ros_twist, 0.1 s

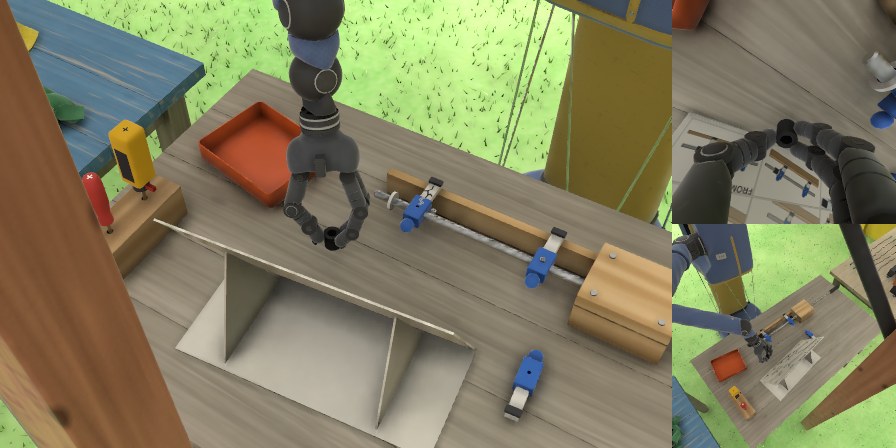R 847 -104 70, 23 25 -94, -62 78 5, 18, tips 0 -20 177, 15 22 178, -15 19 178. Camera 1431 461 1043, -47 -44 -76, -65 76 -4

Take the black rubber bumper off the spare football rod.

twist: {linear: {x: 0.002, y: 0.000, z: -0.055}, angular: {x: -0.04, y: 0.01, z: 0.05}}
gripper: {position: 0.003}
thumb: {thumb_x: 0.000, thumb_y: 0.000, thumb_z: 0.000}
index: {index_x: 0.000, index_y: 0.000, index_z: 0.000}
middle: {middle_x: 0.000, middle_y: 0.000, middle_z: 0.000}
